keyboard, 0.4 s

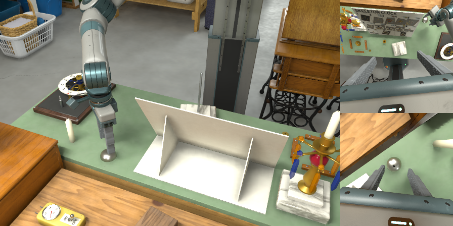R -197 732 788, 1 100 1, -45 -1 90, 72. L 117 254 860, 0 100 0, -99 0 17, 128. Base. Camera 788, 1 61 79, 100 -1 0

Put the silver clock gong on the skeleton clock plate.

R> d1 f3 s4 q1
